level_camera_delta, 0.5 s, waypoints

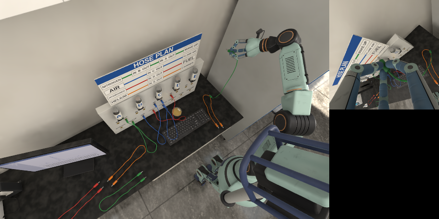R 387 583 676, -57 65 50, 47 76 -46, 9, tips 0 -10 143, 13 5 144, -12 5 144. Base. Camera 1216, 1 89 46, 100 -1 0

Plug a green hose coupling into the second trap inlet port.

R501471499505494505491t500500501i484498492m516498491
